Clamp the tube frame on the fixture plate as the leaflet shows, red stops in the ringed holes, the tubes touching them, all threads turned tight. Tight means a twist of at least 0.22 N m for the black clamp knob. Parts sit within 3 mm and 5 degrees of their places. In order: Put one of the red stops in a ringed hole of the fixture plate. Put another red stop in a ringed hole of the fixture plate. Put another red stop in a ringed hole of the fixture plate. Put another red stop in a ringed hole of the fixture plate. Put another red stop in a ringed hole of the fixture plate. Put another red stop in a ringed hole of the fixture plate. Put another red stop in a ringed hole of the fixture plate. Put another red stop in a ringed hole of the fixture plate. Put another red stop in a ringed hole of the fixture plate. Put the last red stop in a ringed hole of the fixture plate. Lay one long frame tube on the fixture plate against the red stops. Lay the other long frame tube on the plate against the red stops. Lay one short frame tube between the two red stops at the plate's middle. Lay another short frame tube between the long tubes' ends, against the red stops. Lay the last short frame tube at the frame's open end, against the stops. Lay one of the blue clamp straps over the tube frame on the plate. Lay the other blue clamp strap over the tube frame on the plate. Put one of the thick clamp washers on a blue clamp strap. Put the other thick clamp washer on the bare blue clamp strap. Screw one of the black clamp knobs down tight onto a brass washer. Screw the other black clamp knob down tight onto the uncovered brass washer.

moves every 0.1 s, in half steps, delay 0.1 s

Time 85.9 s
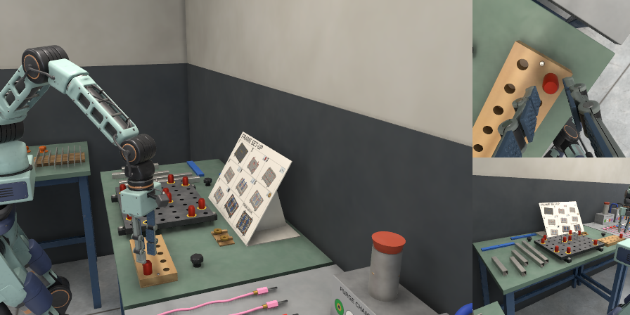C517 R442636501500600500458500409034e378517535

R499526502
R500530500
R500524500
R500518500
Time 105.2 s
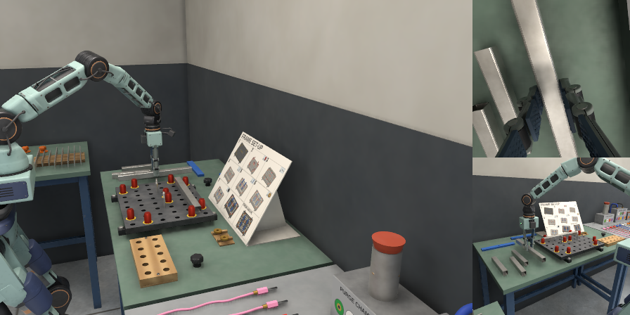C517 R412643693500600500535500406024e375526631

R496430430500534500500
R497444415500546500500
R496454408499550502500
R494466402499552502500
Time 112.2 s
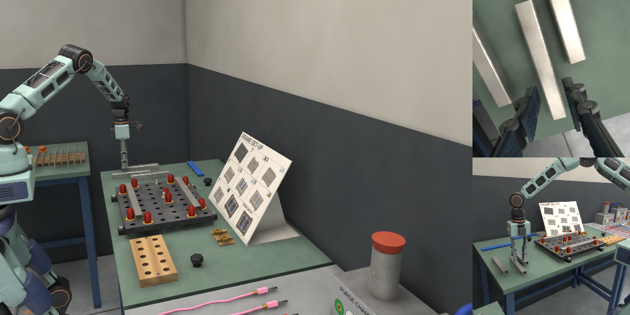C517 R374642711500600499528500404033e357522642

R500502500500500500500
hold
hold
R503514499
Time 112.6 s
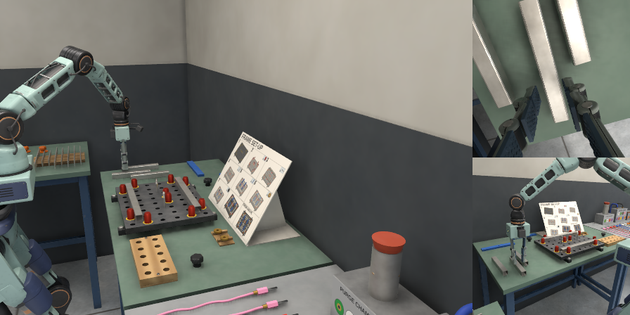C517 R374643712500600500529500404033e357522643

R506530501
R508534502
R506526501
R503518499
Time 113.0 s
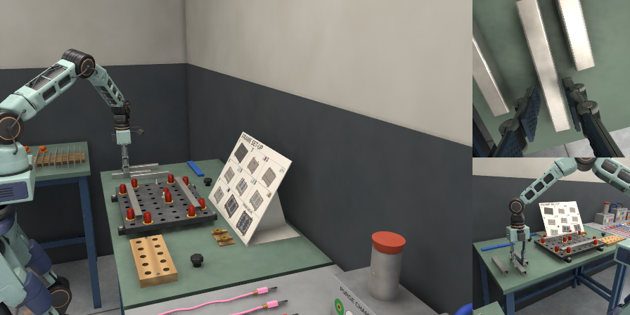C517 R375648712500600500529500404033e358526644

R503516499
R502512501
R502508501
hold
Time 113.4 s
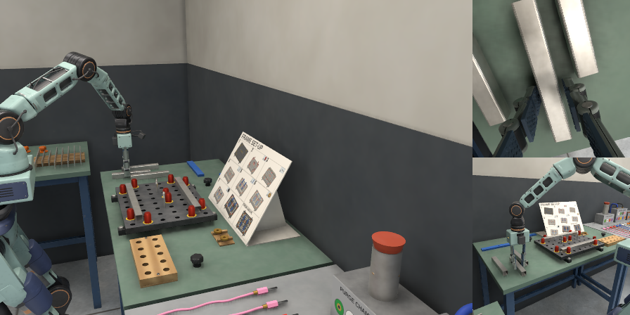C517 R375652712500600500529500404033e359528645

hold
R500500500500500500467
hold
hold
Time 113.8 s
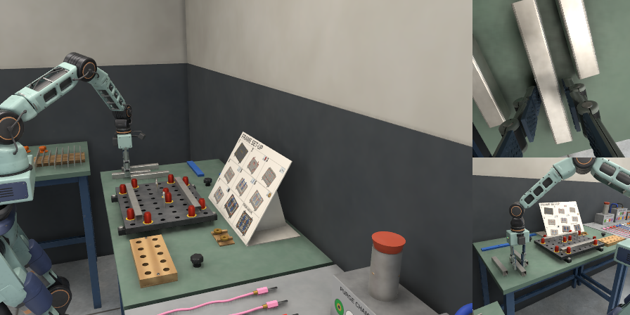C517 R375652712500600500529500404030e359528645

hold
hold
hold
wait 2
R500480500
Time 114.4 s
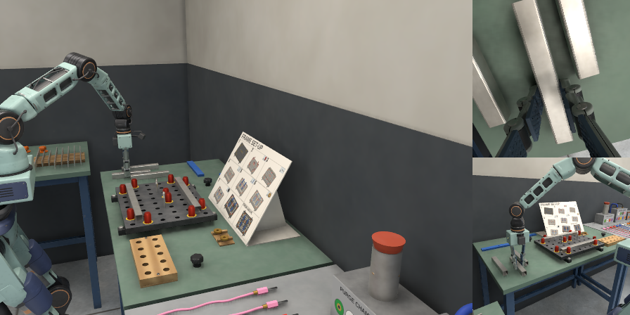C517 R375652712500600500529500404024e359528645

R502458496
R513440480
R525438457500498500500
R538448432
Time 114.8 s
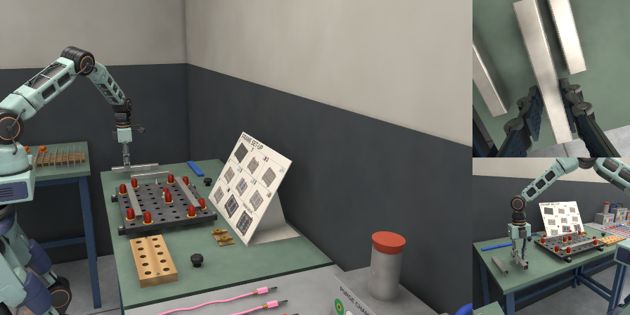C517 R377643709500600500530500404024e359523642

R547462414
R550472409e525456434
R551476407500498500500
R551476407
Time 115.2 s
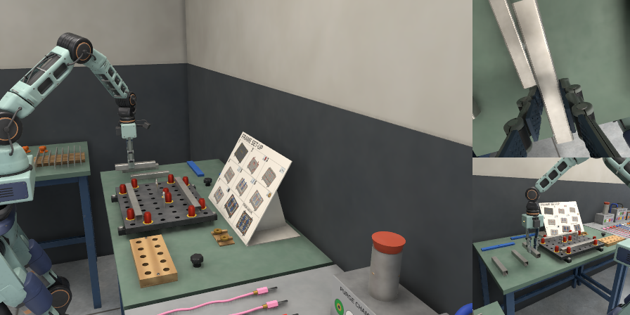C517 R387635690500600501530501405024e363511628

R551476407497498501500
R553478408
R550478409
R550476409500498500500
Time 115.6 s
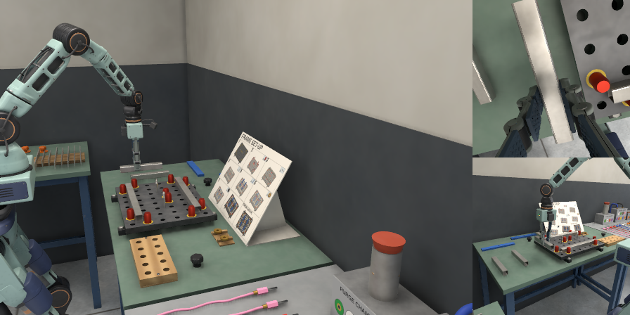C517 R399630670500600500532500405024e366503614

R551476407
R552478405
R551480407498498499500
R551484407
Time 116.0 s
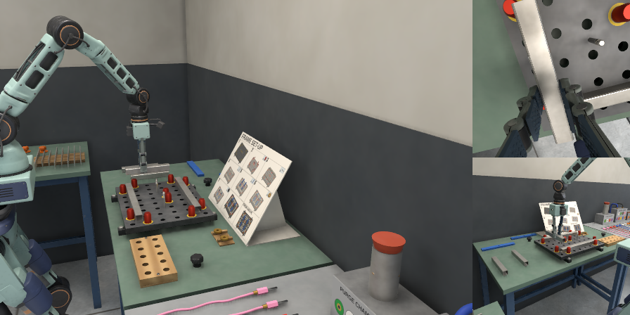C517 R410625649500600501533501406024e367498601

R551488407e512494447
R552496405497498501500
R550506409
R540520428
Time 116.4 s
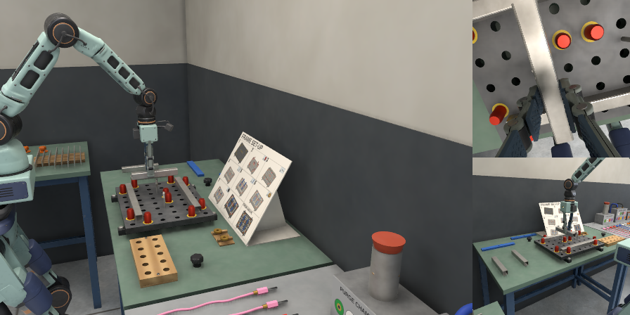C517 R421624628499600500535500406024e369496589

R529530449
R517534471
R507530486
R502516496501498498500
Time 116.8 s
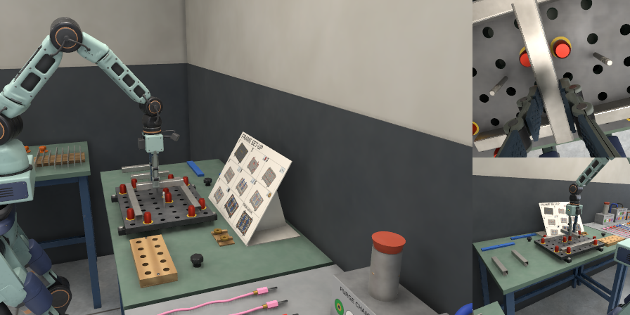C517 R426631618499600500534500406024e374499585

hold
R499498502
hold
hold
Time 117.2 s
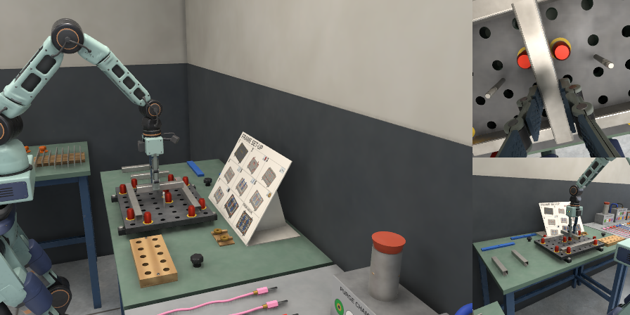C517 R426632618499600500535500406024e375500585

hold
R498504499500502500500
R496510498
R498520499
R501528498
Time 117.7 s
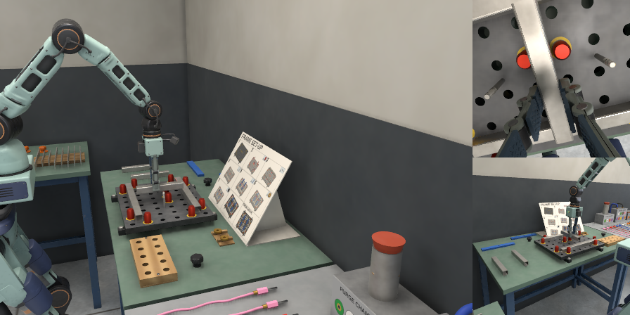C517 R426633618499600500534500406024e375500585

R501530498
R500528500
R498522499
R500516500
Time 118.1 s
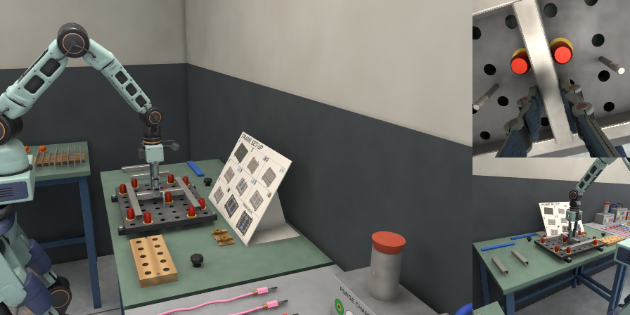C517 R426640618499600500534500406024e378504586

R500510500
R500506500
hold
hold
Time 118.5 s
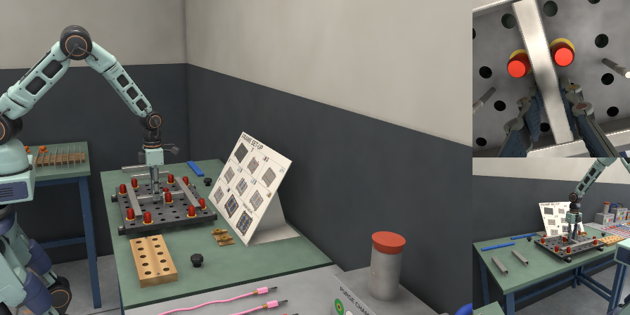C517 R426642618499600500534500406024e380505587

R500502500500500500512
hold
hold
hold
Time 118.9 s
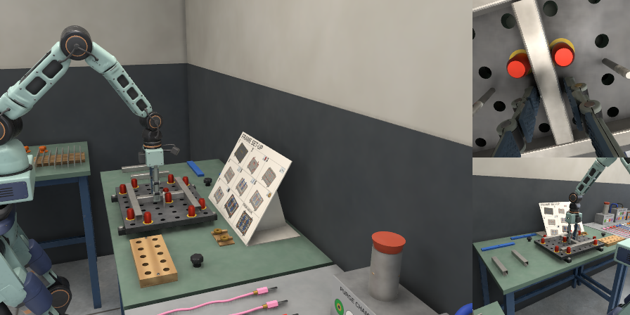C517 R426643618499600500534500406036e380505587

R500490500
R500470500
R491452509
R477442526
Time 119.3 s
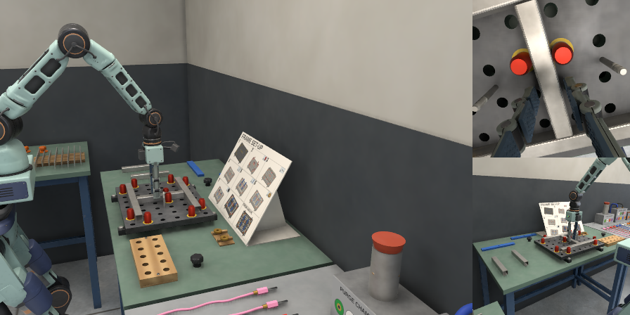C517 R426640618500600500534500406036e378503586

R462450552
R450466575
R444484586
R444496590
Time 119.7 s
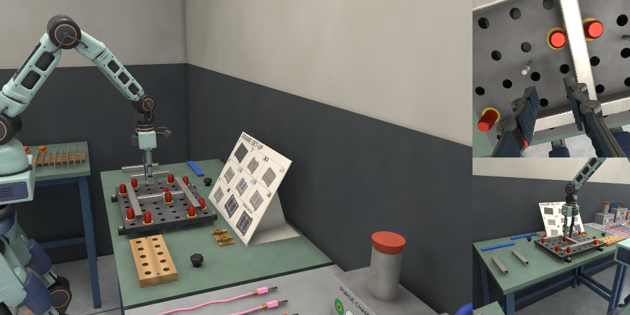C517 R417629631500600500534500406036e370497590

R449502593
R454506598e497512548
R457508599e501518550
R462508600e499522554
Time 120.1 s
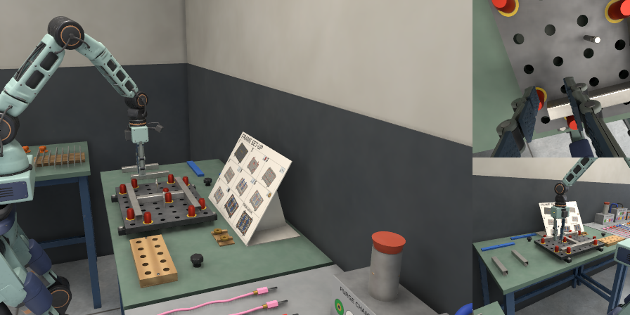C517 R406630652500600499534500406036e367498601

R468510601e500526556
R473510603e501532559
R478512603e500538561
R481514605e501544564
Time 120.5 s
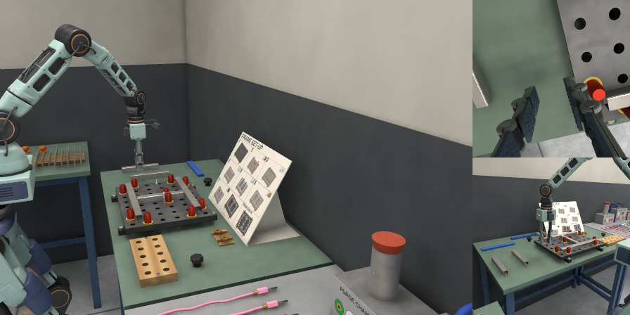C517 R399632674499600499534499406036e367504614

R487518604e502550562
R490522601e503558564
R494528589e502558557
R498530573e502554548
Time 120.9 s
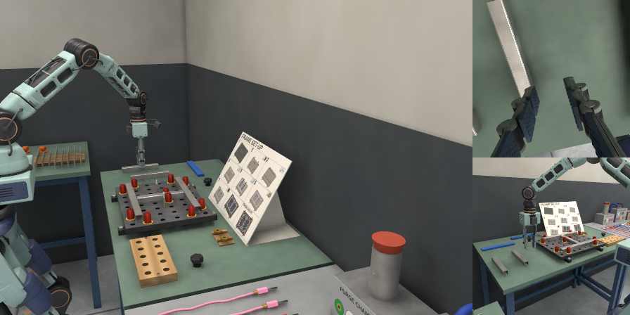C517 R396636697499600499534499406036e368516629

R502530548e500544534
R502528526e501530519
R500520513
R500510504
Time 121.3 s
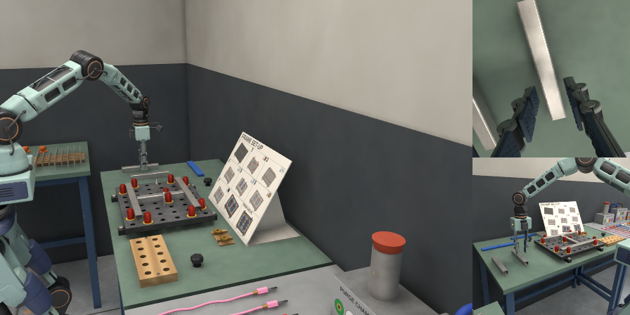C517 R396642706499600499534499406036e368526638

R502502501
hold
hold
R502516501
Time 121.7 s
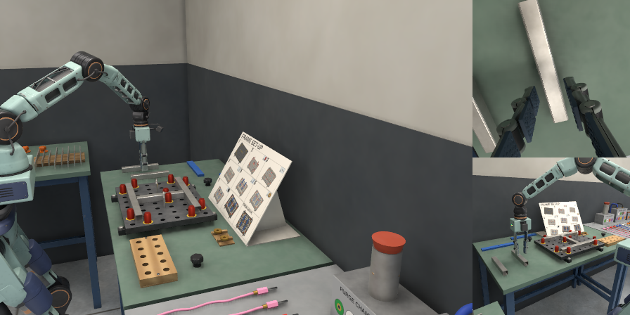C517 R397643707500600500534500406036e368527638

R505530503
R508534502
R505528503501500498500
R502522501
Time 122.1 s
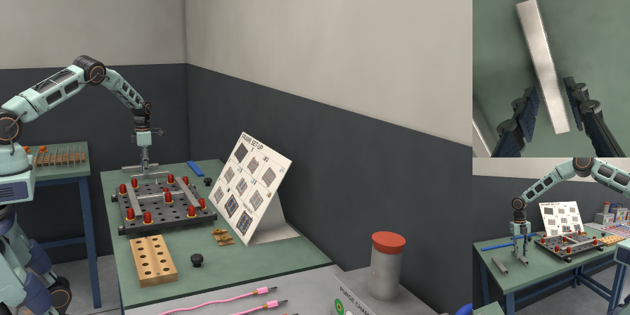C517 R398649707500600500534500406036e369531639

R502516501
R504510500
R502508501
R502504501
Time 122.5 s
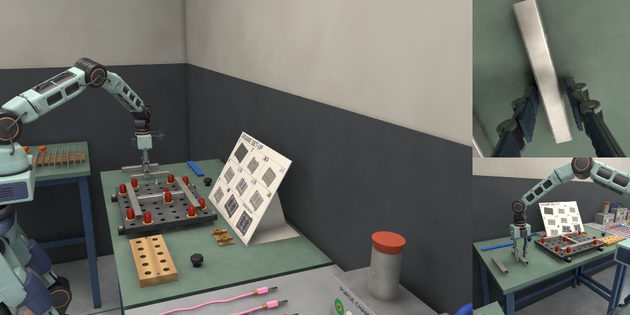C517 R398652707500600500534500406036e370533640

hold
R500500500500500500463
hold
hold
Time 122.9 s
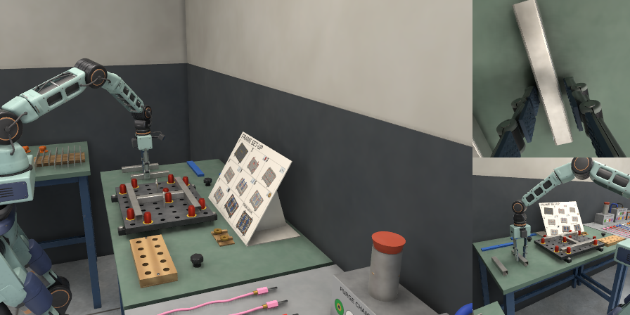C517 R398652707500600500534500406034e370534641

hold
hold
hold
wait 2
R501482498
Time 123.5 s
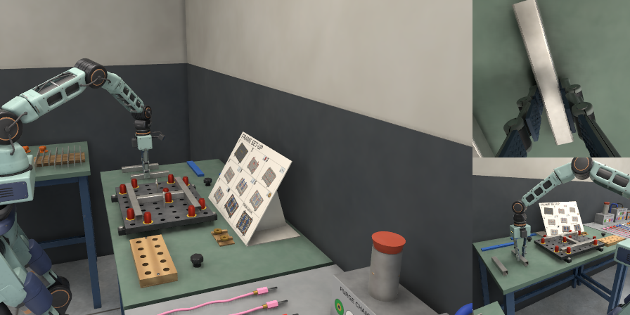C517 R398653707500600500534500406024e370534641

R501462494
R508446477
R512442455
R520446431
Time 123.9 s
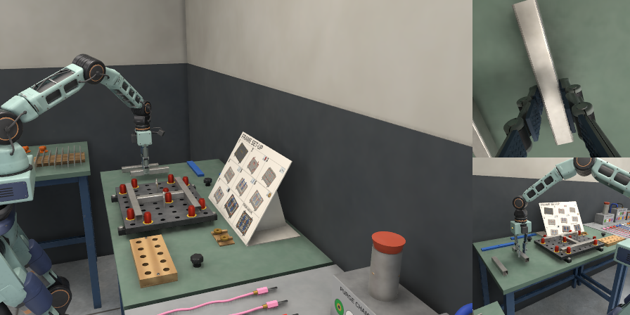C517 R399646705500600500534500406024e369528638

R523454417
R526464412
R525470409
R526474407e508458437
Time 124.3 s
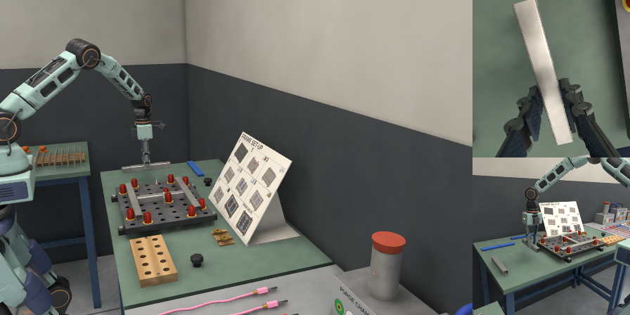C517 R404636688500600501534501406024e370514625

R527478406
R527482408
R526486412
R520492427
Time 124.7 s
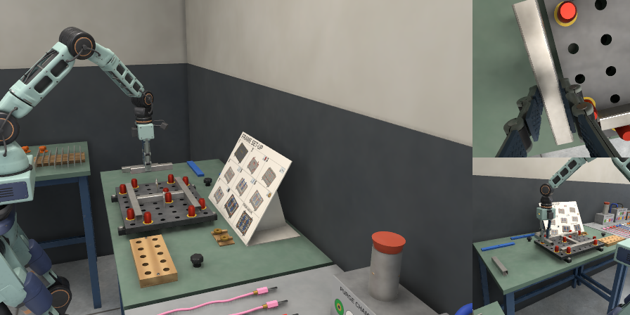C517 R409631667500600501534500406024e371505611

R516498443
R510506463
R506512476
R504508488
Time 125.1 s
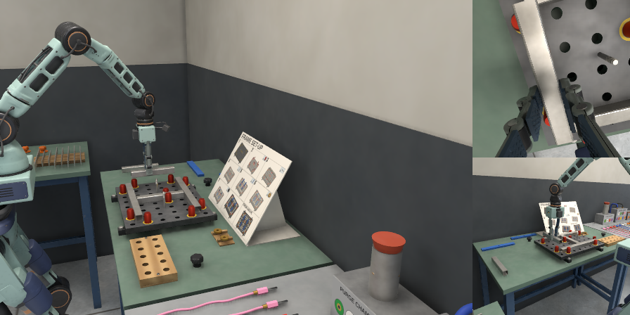C517 R413630655500600500534500406024e371502604

hold
hold
hold
R500506500
R502514501
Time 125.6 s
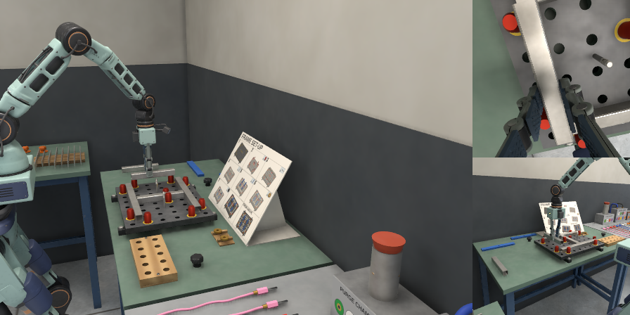C517 R413632653500600500534500406024e372502604

R502522501
R500528500
R500528500
R500528500
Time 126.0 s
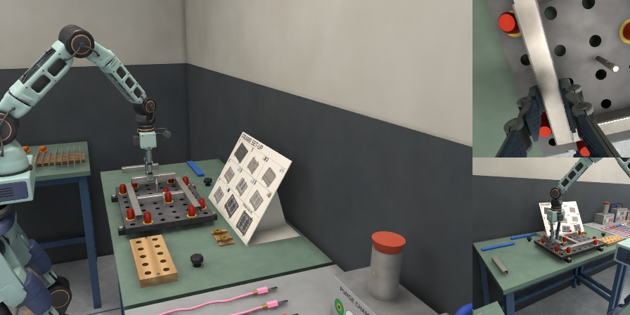C517 R414637653500600500534500406024e374505605

R500522500
R500516500
R500510500
R500506500
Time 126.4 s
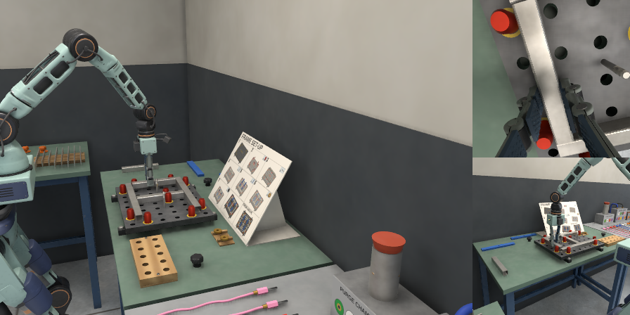C517 R413642653500600500534500406024e376508607

R499502502
R498502504
R497502505
hold
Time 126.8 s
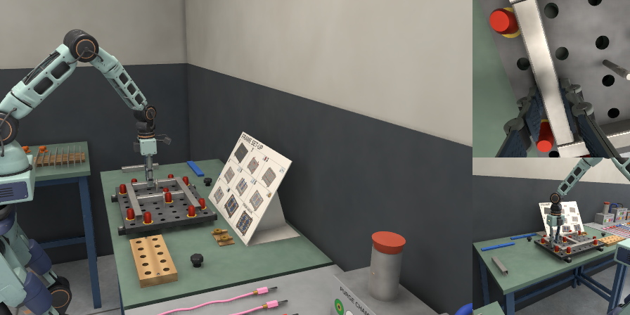C517 R413642653500600500534500406024e376508607

hold
R499504502500500500512
hold
hold
hold
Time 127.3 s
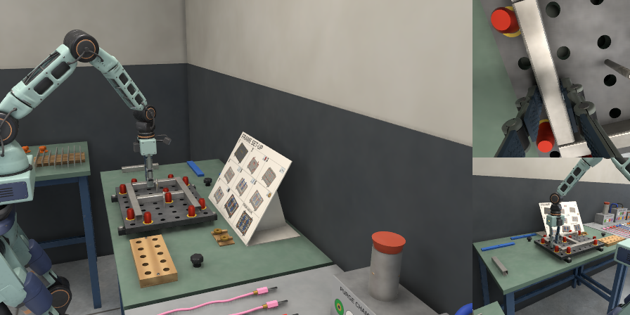C517 R413643654500600500535500406028e376508608

R501494498
R501476498
R500458500
R499446502
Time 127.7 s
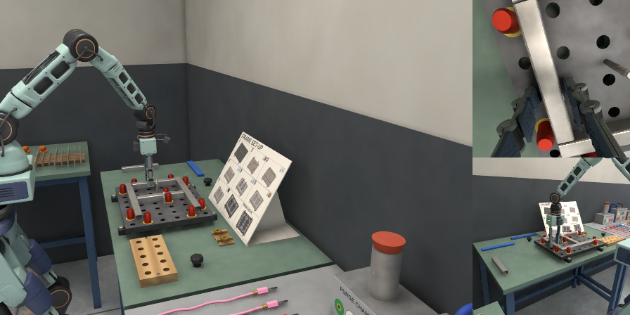C517 R413641654500600500535500406036e375507607

R500446500
R500466500
hold
R500500500
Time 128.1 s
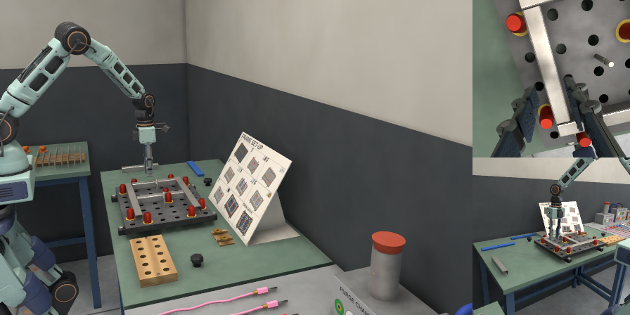C517 R413631654500600500535500406036e371502604

hold
hold
B504503499
B510509498
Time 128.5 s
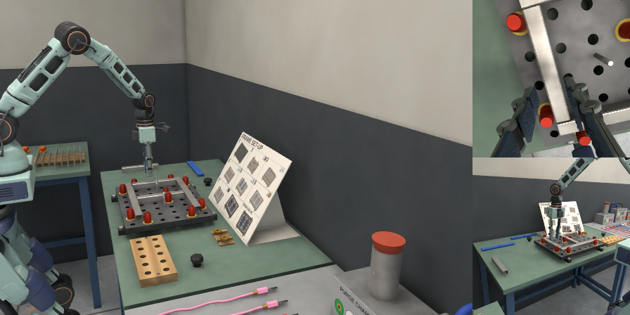C517 R413630654500600500534500406036e371502604

B517516497
B523522496
B528527495
B532531494
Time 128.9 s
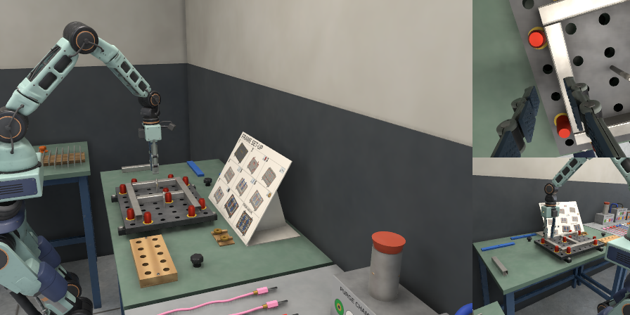C517 R419630663500600500533500406036e375502612

B534533493
B535533493
B534533493
B533531493
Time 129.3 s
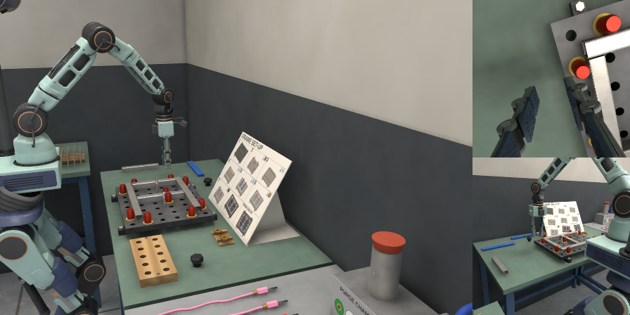C517 R429631680500600500532500405036e384502629

B529528494
B525524495
B520518496
B513512498
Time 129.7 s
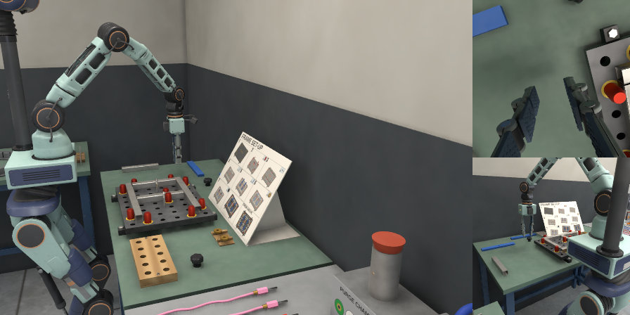C517 R438631694500600500530500405036e392502645

B506506499
hold
hold
hold
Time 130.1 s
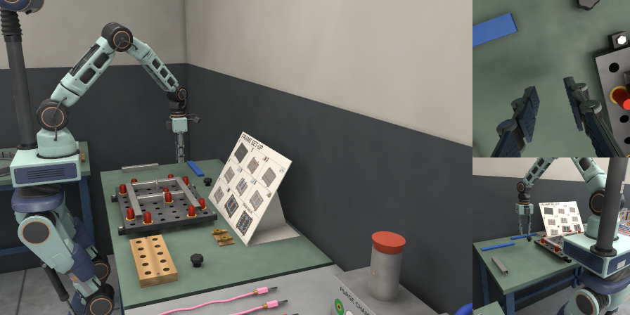C517 R439631696500600500530500404036e395502649

hold
R483502511
R463504524
R442508538500498500500
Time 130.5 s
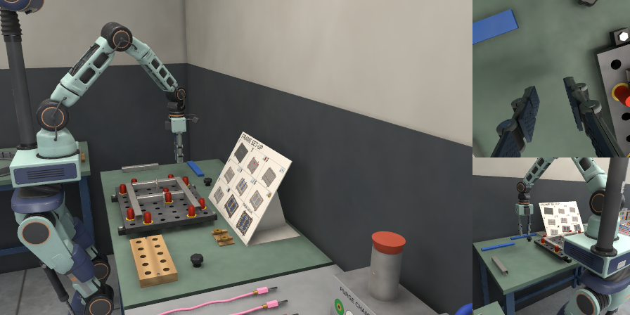C517 R437631698500600500529500404036e394502649

R429510544500496500500
R417512551
R412510556500498500500
R409510558
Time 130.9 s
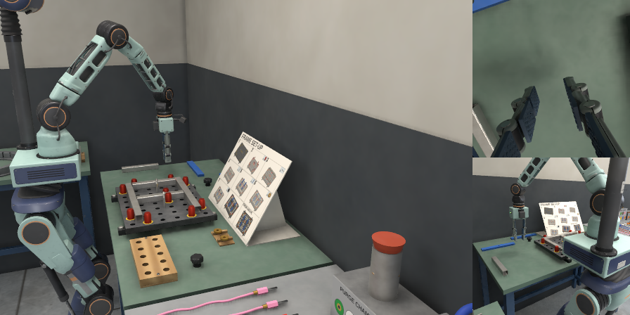C517 R421633708500600500531500405036e388500656

R409512558500498500500
R409514558502496501500
R410514557501496503500
R415516555
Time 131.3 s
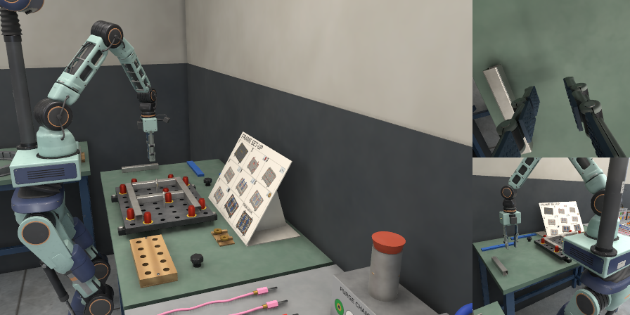C517 R403635719501600500533500406036e381500666

R415518555500498500500
R429520546500496500500
R446520535
R466522523
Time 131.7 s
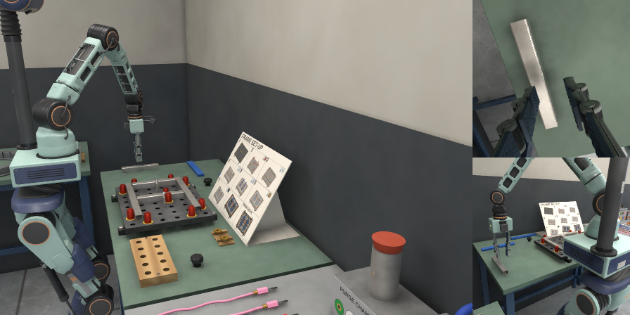C517 R385639731500600499535499406036e374503676

R478520511
R490512506
hold
hold
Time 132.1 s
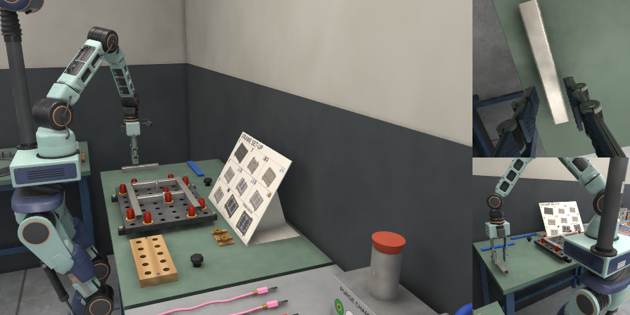C517 R379643734500600499535499406036e372505680

hold
R502514501
R504530502
R504534500
R504528500e513518509
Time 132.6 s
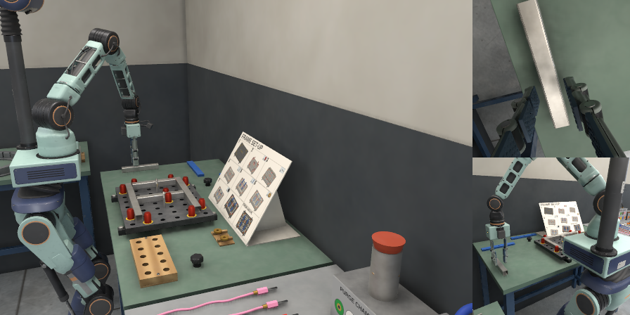C517 R380646734500600499535500406036e373507682

R504520502
R504516502
R502510501
R501506498
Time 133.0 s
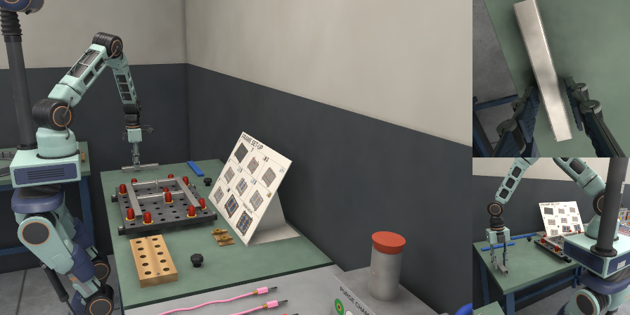C517 R381652735500600499535500406036e375511684

R501504498
R500502500
hold
R500500500500498500463
